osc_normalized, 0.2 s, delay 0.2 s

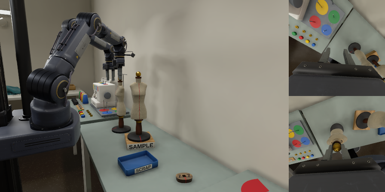R 464 136 357, 0 0 -100, -21 -98 0, 27. L 473 369 332, 0 0 -100, 49 -87 0, 44. Base. Camera 71 -928 429, 47 87 -17, 88 -47 0

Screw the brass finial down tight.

[0.005, 0.004, 0.000, 0.000, 0.000, 0.014, 0.20, 0.000, 0.000, 0.000, 0.000, 0.000, 0.000, 0.20, 0.000, 0.000, 0.000]
